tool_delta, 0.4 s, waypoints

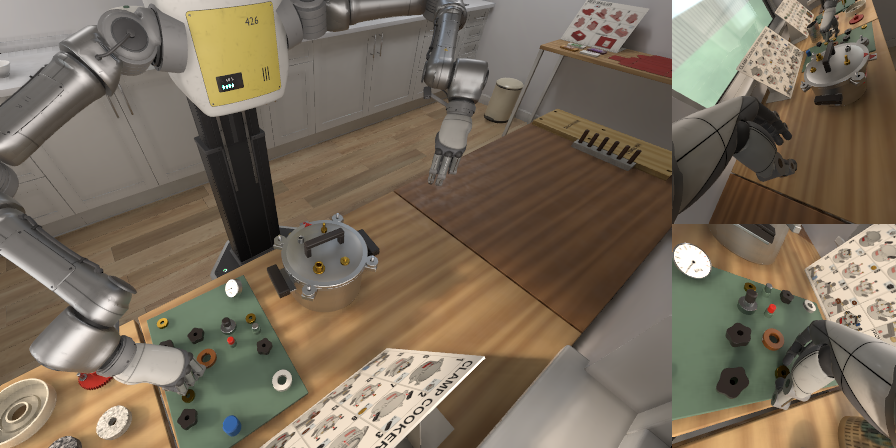R -313 689 229, -10 99 1, 99 10 -1, 12, tips 16 31 123, 18 71 124, 7 47 80, -11 43 71. L 267 471 655, 0 100 0, 30 0 96, 32, tips 15 -27 135, 26 -74 136, 7 -75 136, -11 -43 71. Base. Camera 703, 1 71 71, 100 -2 0

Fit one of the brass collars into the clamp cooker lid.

R500500500499499500488t500507498i500495498m500500497r500501497 L500501499500500500499t500500500m500500500r500500500 B500500500
